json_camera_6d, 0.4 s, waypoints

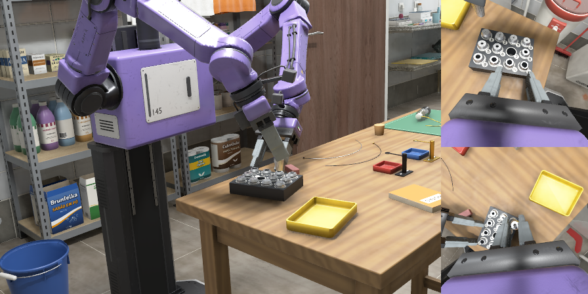R 120 9 1070, 48 85 23, 2 25 -97, 20. L 107 45 1212, -33 85 -40, -85 -8 52, 51. Camera 405, -7 -96 -27
{"right": {"position": [0.120, 0.009, 1.070], "rotation": [0.879, -0.465, -0.103, 0.020, 0.252, -0.968], "gripper": 0.020}, "left": {"position": [0.107, 0.045, 1.212], "rotation": [-0.410, -0.514, -0.753, -0.851, -0.081, 0.519], "gripper": 0.051}}

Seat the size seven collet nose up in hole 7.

{"right": {"position": [0.087, 0.011, 1.139], "rotation": [0.858, -0.508, 0.081, 0.231, 0.239, -0.943], "gripper": 0.012}, "left": {"position": [0.106, 0.049, 1.212], "rotation": [-0.415, -0.507, -0.755, -0.850, -0.081, 0.521], "gripper": 0.051}}
